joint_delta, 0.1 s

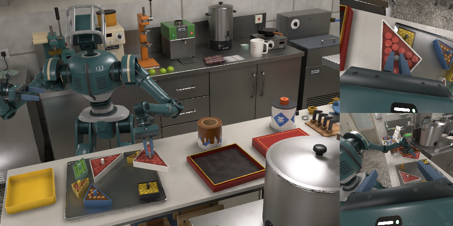R joints 55 43 -18 97 -51 87 -49, 431 -154 385, -13 96 -24, 98 16 10, 110. L joints 34 46 -24 107 -149 87 44, 557 350 134, 60 17 -78, 29 -96 1, 13. Torso joints 426. Base. Camera 1985 559 1008, -90 -7 -43, -5 100 -6

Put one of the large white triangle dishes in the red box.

R501501500500500500501500 L481522519509469535570487 T499
